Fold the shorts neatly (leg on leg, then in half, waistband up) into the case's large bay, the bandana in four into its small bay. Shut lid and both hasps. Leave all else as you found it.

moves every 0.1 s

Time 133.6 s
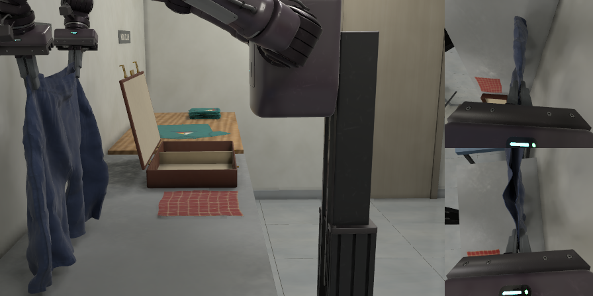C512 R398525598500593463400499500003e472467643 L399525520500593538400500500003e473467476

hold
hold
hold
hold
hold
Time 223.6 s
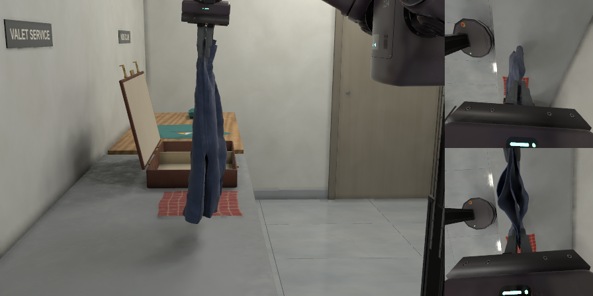C512 R488510598493598480400492499006e554449657 L488510560493598519400493499006e558449510

B502482499
B503477499
B504473499
B505469499
B505465499
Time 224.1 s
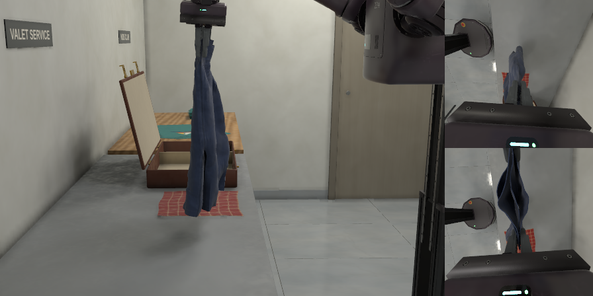C512 R486510613493598479400493499006e552449670 L486510575493598519400493500006e555449524

B506461499
B506458499
B507454498
B507451498
B508448498
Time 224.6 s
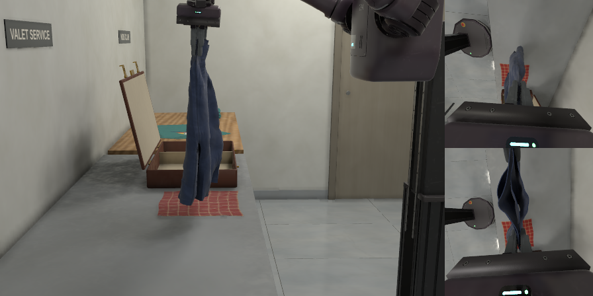C512 R482510637493598480400493500006e549449695 L482510600493598519400493500006e551449548

B508445498
B509442498
B509440499
B509439499
B509438498
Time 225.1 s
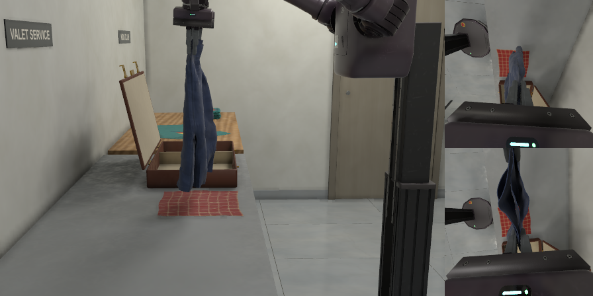C512 R477510671493598480400493501006e544449728 L477510633493598519400493501006e545449581

B509437497
B509436498
B509436498
B509436498
B509436498
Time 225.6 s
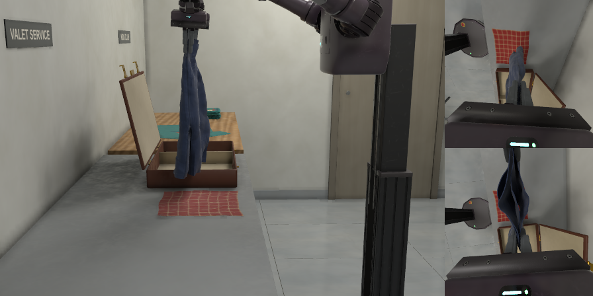C512 R472510708492598480400493501006e539449764 L471510671493598519400493502006e539449617

B510437498
B510438498
B509439498
B508441498
B508444498
